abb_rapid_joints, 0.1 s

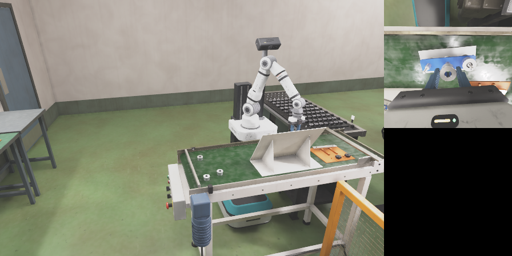R joints -33 12 128 0 40 27, 389 209 103, 0 0 -100, -10 100 0, 40. Torso joints 580. Base. Camera 1935 -857 932, -90 17 -41, 20 98 -3
MoveAbsJ [-32.5,12.0,127.6,-0.3,40.3,27.2], vmax, fine, tool0;
g_MoveTo 40.2;
Set_torso [580.0];
Set_base [0.0,0.0,0.0];

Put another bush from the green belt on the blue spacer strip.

MoveAbsJ [-32.6,12.6,127.8,-0.3,39.5,27.2], vmax, fine, tool0;
g_MoveTo 26.9;
Set_base [0.1,0.0,0.0];
